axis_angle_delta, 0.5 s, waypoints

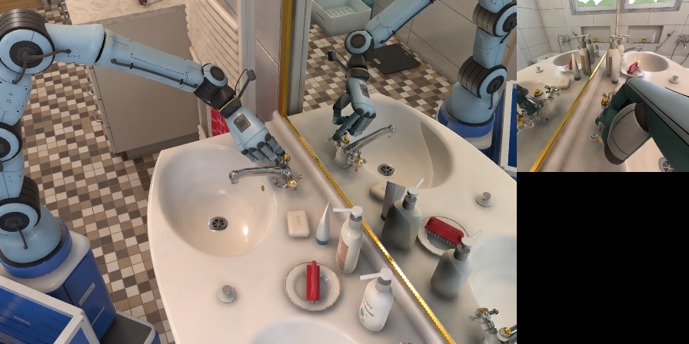R 622 -614 929, 32 -50 -81, -76 -64 9, 0, tips 25 52 96, 21 60 149, 7 52 88, -12 48 79, -26 46 71. Camera -301 -926 1822, 66 26 -71, 38 -93 0

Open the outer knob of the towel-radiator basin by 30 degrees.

position: -1.1 0.9 1.2; rotation: -0.13 -0.03 0.99 0.2; thumb: 0.0 0.0 0.1; index: 0.1 -1.2 -0.4; middle: 0.0 0.0 0.0; ring: 0.0 0.0 0.0; little: 0.0 0.0 0.0
